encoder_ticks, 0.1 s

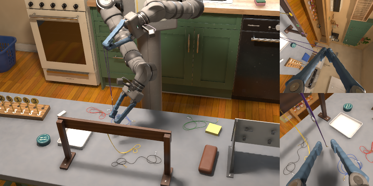R joints 48 -15 6 68 -20 -114 95, 705 -300 942, 27 -66 -70, -92 -39 0, 30. L joints 99 -9 -69 45 109 -45 -93, 703 -297 1312, 42 -85 -31, 14 -28 95, 0. Camera 1907 -356 1965, -79 12 -60, 18 98 -5
2591,1874,2112,2825,1822,747,3124,30,3172,1943,1258,2559,3286,1535,994,0

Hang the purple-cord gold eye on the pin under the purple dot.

2690,1863,2188,2628,1749,708,3331,30,3172,1943,1258,2559,3286,1535,993,0
